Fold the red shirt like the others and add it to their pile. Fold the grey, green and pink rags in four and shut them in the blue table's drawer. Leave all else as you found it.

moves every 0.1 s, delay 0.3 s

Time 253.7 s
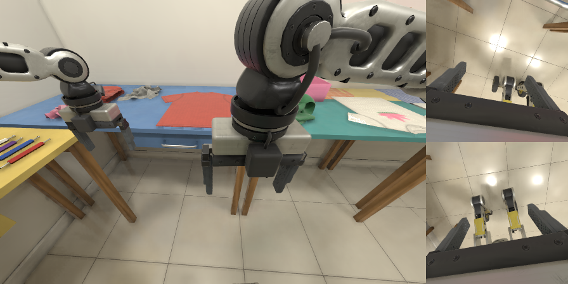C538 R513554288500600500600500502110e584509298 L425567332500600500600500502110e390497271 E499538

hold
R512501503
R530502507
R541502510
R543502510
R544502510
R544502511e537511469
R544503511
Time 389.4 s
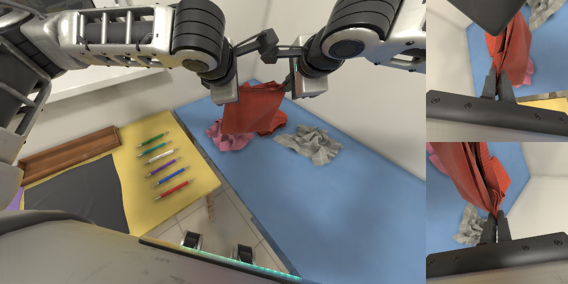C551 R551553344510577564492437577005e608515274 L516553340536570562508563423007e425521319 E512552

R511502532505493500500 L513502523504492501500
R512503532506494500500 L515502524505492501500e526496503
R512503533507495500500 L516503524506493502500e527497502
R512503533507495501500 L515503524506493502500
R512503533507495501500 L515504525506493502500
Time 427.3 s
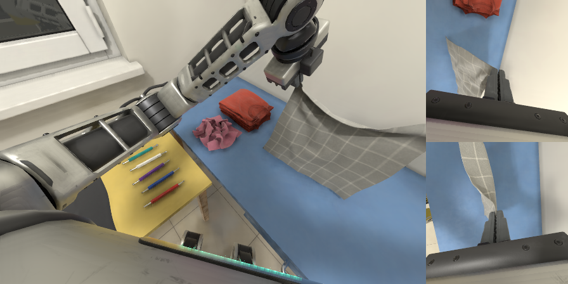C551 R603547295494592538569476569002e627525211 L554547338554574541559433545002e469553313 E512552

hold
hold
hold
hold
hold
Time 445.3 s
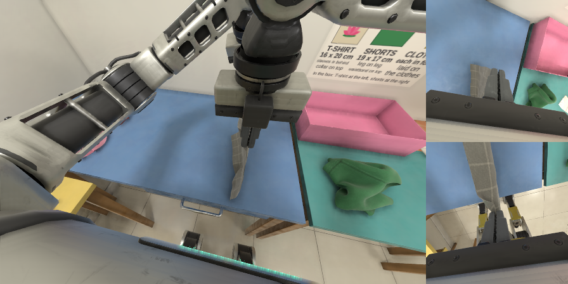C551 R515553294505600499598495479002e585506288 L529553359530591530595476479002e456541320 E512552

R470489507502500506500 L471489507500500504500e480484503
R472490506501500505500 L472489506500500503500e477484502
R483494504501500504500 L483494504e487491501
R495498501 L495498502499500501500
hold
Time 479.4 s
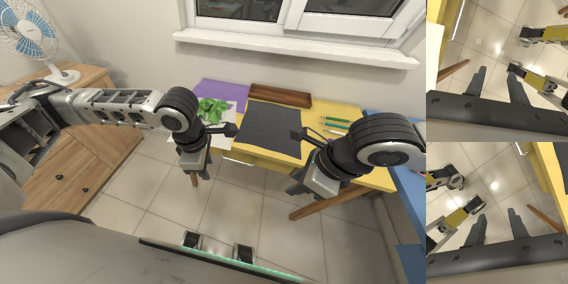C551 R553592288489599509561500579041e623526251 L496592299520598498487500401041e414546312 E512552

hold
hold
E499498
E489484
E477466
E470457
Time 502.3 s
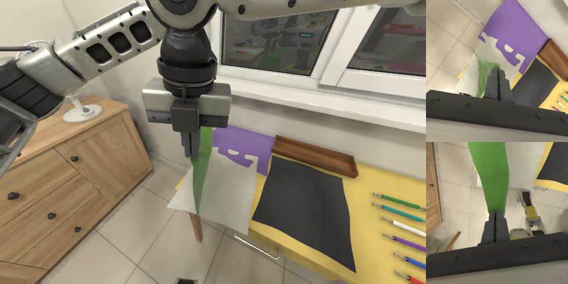C541 R489549299492600501599508493002e564489289 L493549354519594529598482492002e421522309 E505542

hold
hold
B499500497
B499500492
B499500486
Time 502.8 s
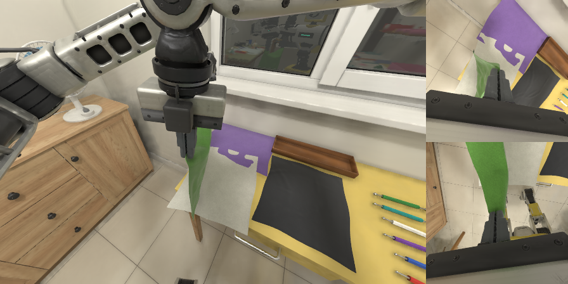C541 R488549299491600501599509490002e564489290 L493549354520594529598482491002e421522309 E505542

B499500479
L501500500 B498500473
B497500467
B497500462
B497500456
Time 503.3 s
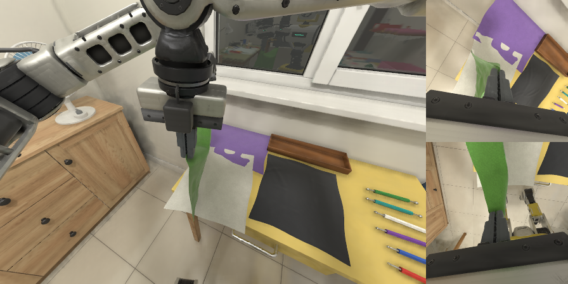C541 R488549299491600501599509490002e564489289 L493549354520594529598482491002e421522309 E505542

B497500451
R501500500 L501500500500501500500 B496500446
R501500500 B496501441
B495501437
B495500433
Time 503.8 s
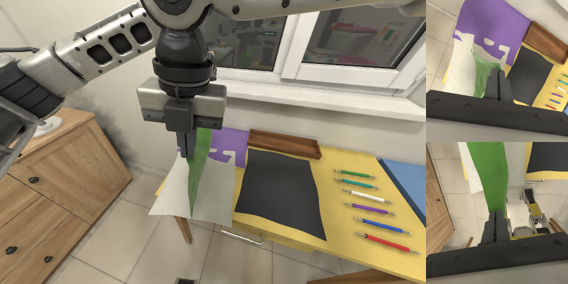C542 R488549299491600501599509490002e564489289 L493549353520594529598482491002e421522309 E505542

B495500429
L501500500 B495500426
B495500423
B495501421
B494501419
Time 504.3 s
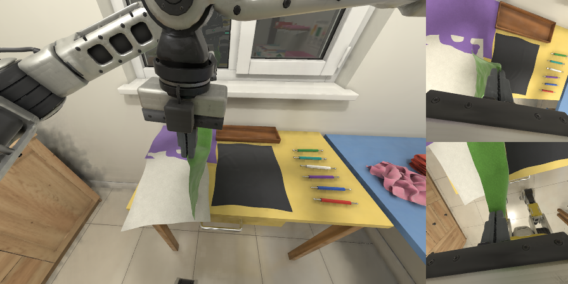C541 R488549299491600501599509490002e566489287 L493549354520594529598482490002e423522311 E505542

R500500500 B494500417
B494500416
B494501416
B494501416
B494500416
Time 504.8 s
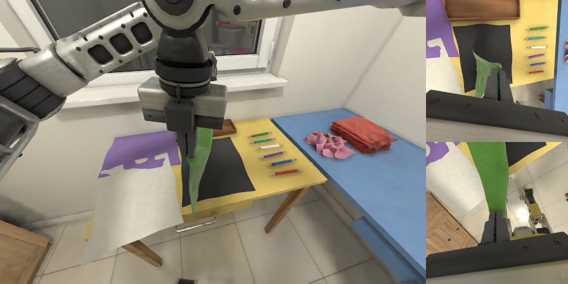C541 R488549299491600501599509490002e564489290 L493549354520594529598482490002e421522309 E505542

B494500417
B494500418
B494501419
B495501422
B495500425
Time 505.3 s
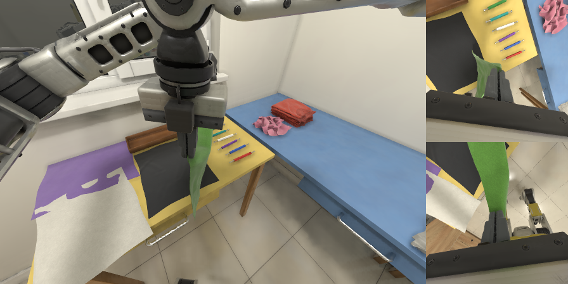C542 R488549299491600500599509490002e564489289 L493549354520594529598482490002e421522309 E505542

B495500428
B495500431
B495501435
B496500439
B496500443
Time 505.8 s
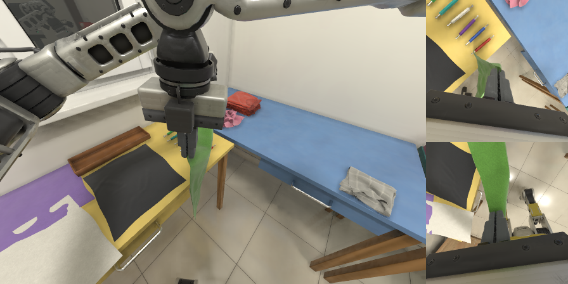C542 R488549299491600500599509490002e566489287 L493549354520594529598482490002e423522311 E505542

B496500448
B497500454
B497500459
R499500500 L499500500 B497500465
B498500470
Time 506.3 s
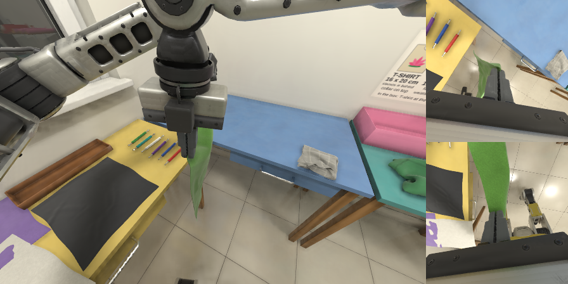C542 R488549299491600500599509490002e565489288 L493549354520594529598482490002e422522310 E505542

B499500476
B499500482
L499500501 B499500489
hold
L499500500 B504500498
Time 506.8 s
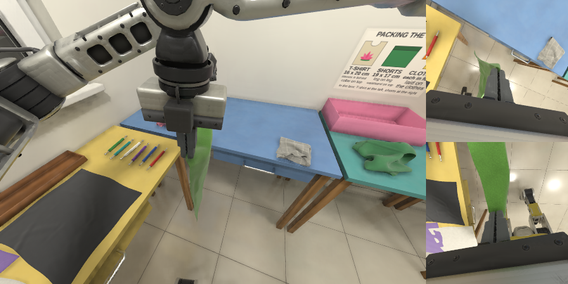C541 R488549299491600501599509490002e564489290 L493549353520594529598482490002e421522309 E505542

B512500496
B522500493
B532500490
B541500487
B549499484
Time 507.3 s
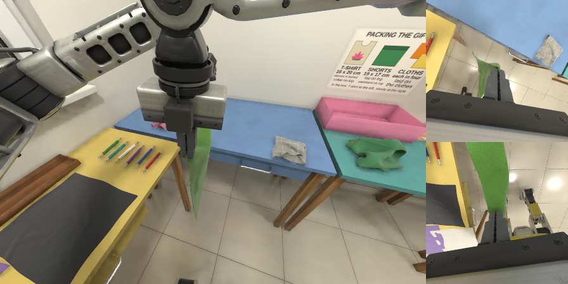C541 R488549299491600501599509490002e564489291 L493549354520593529598482490002e421522310 E505542

B555499482
B560499481
B564499479
B566499478
B567499478
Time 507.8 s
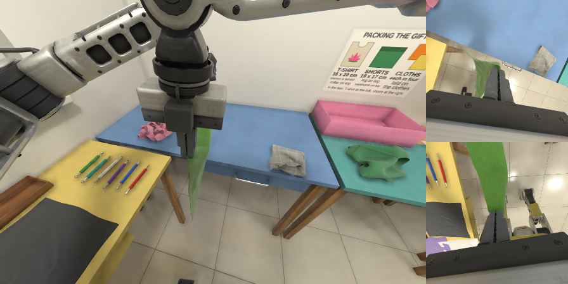C541 R488549299491600501599509490002e564489290 L493549354520594529598482490002e421522309 E505542

L501500500 B567499479
B565498480
B561498480
B556499482
L499499499 B550500484
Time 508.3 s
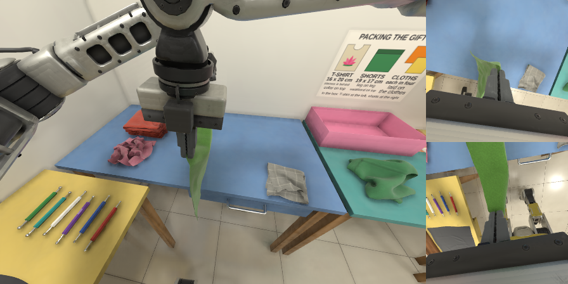C541 R488549299491600501599509490002e565489293 L493549354520594529598482490002e422522313 E505542

B542500486
B534499489
B525499492
B515500495
hold
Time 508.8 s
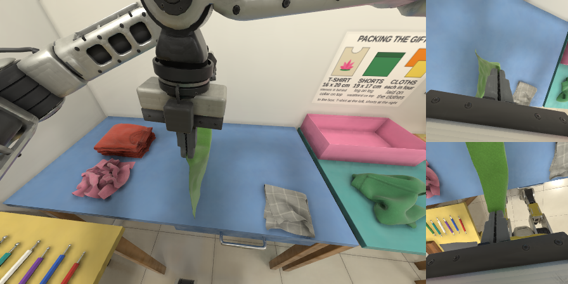C542 R488549299491600500599509490002e564489289 L493549354520594529598482490002e421522308 E505542

hold
hold
hold
hold
hold
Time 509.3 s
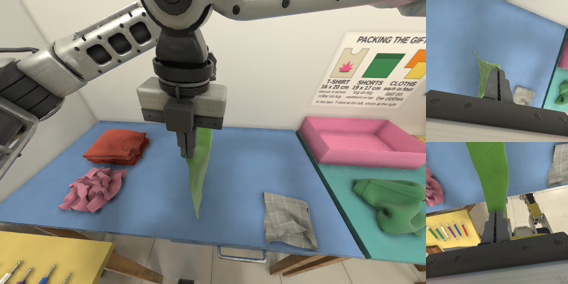C541 R488549299491600500599509490002e564489290 L493549354520594529598482490002e421522309 E505542

hold
hold
E500503
E500516
E500534
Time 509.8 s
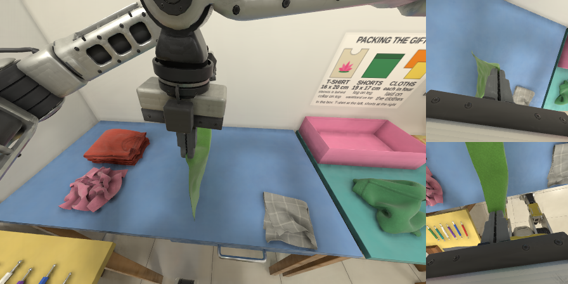C541 R488549299491600501599509490002e564489290 L493549354520594529598482490002e421522309 E505542

E500543
E500534
hold
hold
hold
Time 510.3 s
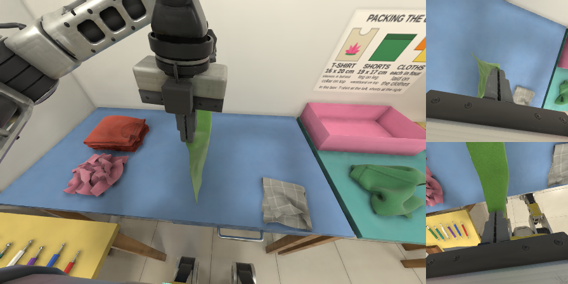C548 R488547300491600501599509490002e564487291 L493547355520594529598482490002e421520310 E505548

hold
hold
hold
hold
hold
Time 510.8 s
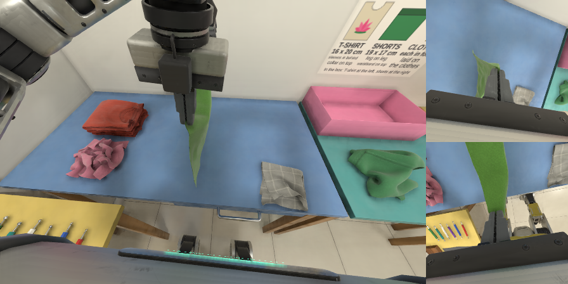C552 R488546301491600501599509490002e564486292 L493546356520594529598482490002e421519311 E505552

hold
hold
hold
hold
hold
